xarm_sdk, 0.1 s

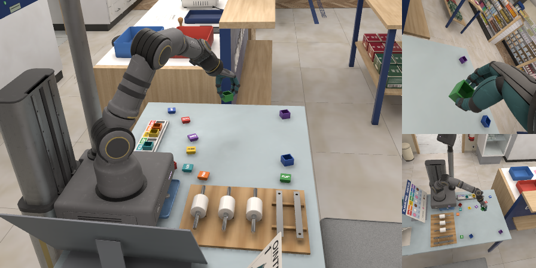R 324 453 1029, 0 0 -100, 81 59 1, 29, tips 13 19 104, 17 60 105, 3 61 105. Base. Camera 467 -909 1682, -15 84 -51, 99 15 -5
arm.set_servo_cartesian([323.9, 453.1, 1028.9, 179.7, 0.0, 126.0])
arm.set_gripper_position(306)
arm.move_thumb(12.8, 19.0, 104.2)
arm.move_index(17.3, 60.4, 105.4)
arm.move_middle(3.0, 60.8, 105.4)
base.move(0.0, 0.0, 0.0)

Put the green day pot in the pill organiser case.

arm.set_servo_cartesian([256.2, 453.1, 1029.6, 180.2, 0.3, 117.0])
arm.set_gripper_position(153)
arm.move_thumb(13.8, 33.5, 100.8)
arm.move_index(17.0, 49.9, 103.1)
arm.move_middle(3.4, 56.1, 103.8)
base.move(0.1, 0.0, 0.0)
